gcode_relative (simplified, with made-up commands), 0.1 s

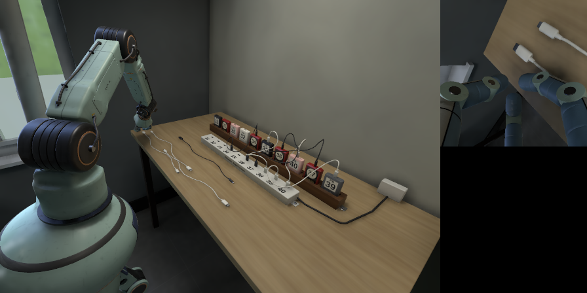R 325 602 60, 2 71 -71, -3 -71 -71, 14, tips 0 -15 147, 13 7 146, -13 8 146. Base. Camera 25 -559 556, 53 70 -48, 81 -59 3

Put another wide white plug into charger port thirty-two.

G91 G1 X11.2 Y10.8 Z-13.0 A0.0 B0.0 C1.0 S13.9
